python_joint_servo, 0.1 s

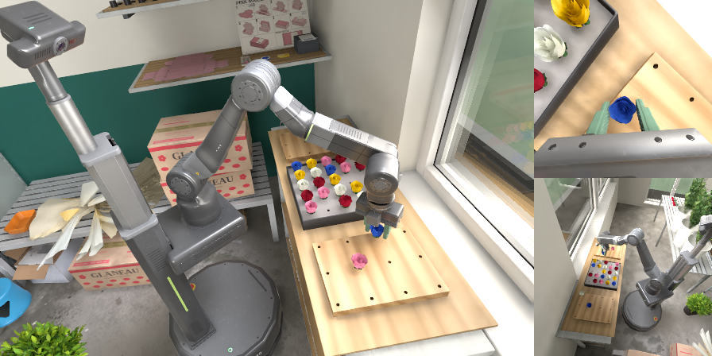R joints 55 49 63 7 65 -73, 380 -527 61, 11 3 -99, 26 -97 0, 41. Torso joints 456. Base. Camera -156 -852 751, 41 67 -62, 79 -60 -12
arm.servo_j([0.959, 0.862, 1.102, 0.121, 1.136, -1.272])
arm.gripper.move(0.041)
torso.move(0.456)
base.move(0.000, 0.000, 0.000)

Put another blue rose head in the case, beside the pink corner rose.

arm.servo_j([0.959, 0.865, 1.104, 0.121, 1.133, -1.272])
arm.gripper.move(0.040)
